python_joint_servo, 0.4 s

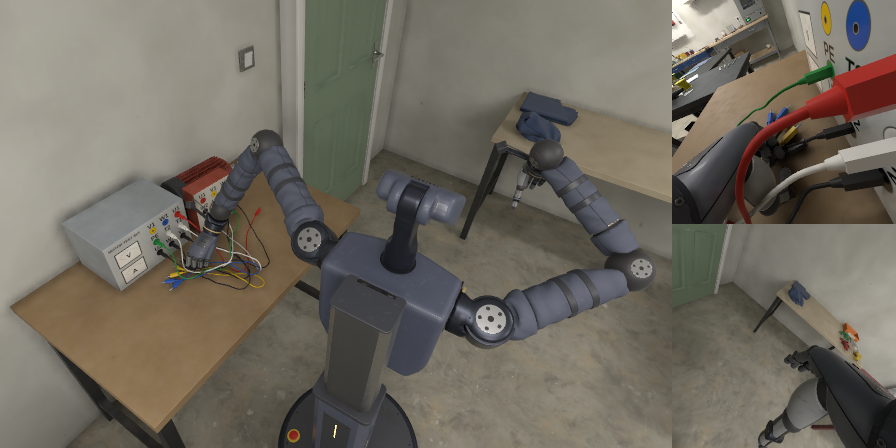R joints 119 47 -78 106 -94 97 -122, 505 -187 397, 0 0 -100, 100 0 0, 96, tips 15 -12 123, 21 106 124, 4 106 125, -13 107 122, -28 104 102. L joints 127 51 123 97 -28 31 -29, 47 682 -1, -5 23 -97, 98 18 -1, 6, tips 17 -32 106, 18 -62 108, 6 -44 74, -10 -40 66, -21 -39 60. Torso joints 656. Base. Camera -583 -149 1107, 66 32 -68, 49 -87 7
right.servo_j([2.069, 0.816, -1.366, 1.845, -1.642, 1.691, -2.127])
right.gripper.move(0.096)
right.move_thumb(0.015, -0.012, 0.123)
right.move_index(0.021, 0.106, 0.124)
right.move_middle(0.004, 0.106, 0.125)
right.move_ring(-0.013, 0.107, 0.122)
right.move_little(-0.028, 0.104, 0.102)
left.servo_j([2.222, 0.888, 2.141, 1.695, -0.492, 0.537, -0.513])
left.gripper.move(0.006)
left.move_thumb(0.017, -0.032, 0.106)
left.move_index(0.018, -0.062, 0.108)
left.move_middle(0.006, -0.044, 0.074)
left.move_ring(-0.010, -0.040, 0.066)
left.move_little(-0.021, -0.039, 0.060)
torso.move(0.656)
base.move(0.000, 0.000, 0.000)

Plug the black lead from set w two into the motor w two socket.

right.servo_j([2.069, 0.813, -1.367, 1.841, -1.642, 1.691, -2.128])
left.servo_j([2.185, 0.857, 2.193, 1.692, -0.485, 0.551, -0.478])
left.move_thumb(0.017, -0.031, 0.106)
left.move_index(0.018, -0.061, 0.108)
left.move_middle(0.006, -0.044, 0.075)
left.move_ring(-0.011, -0.040, 0.066)
